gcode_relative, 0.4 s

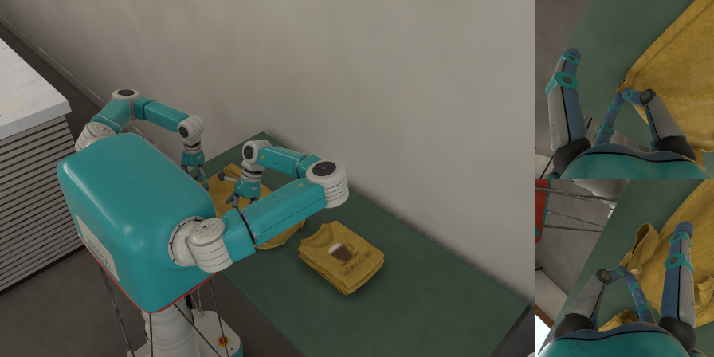R 285 -83 922, -40 -5 -92, 91 -18 -38, 0, tips 0 -5 124, 82 0 120, 0 6 123, -76 0 122. L 322 223 854, -8 0 -100, 100 -2 -8, 0, tips 0 4 122, 75 0 122, 0 -8 126, -75 0 122. Base. Camera -302 -843 1929, 51 55 -67, 73 -68 -1

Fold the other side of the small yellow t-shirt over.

T1 G91 G1 X40.5 Y-2.2 Z1.4 A1.9 B-3.0 C9.2 S0.4
T2 G91 G1 X14.7 Y0.3 Z0.6 A-0.1 B3.0 C0.0 S0.0
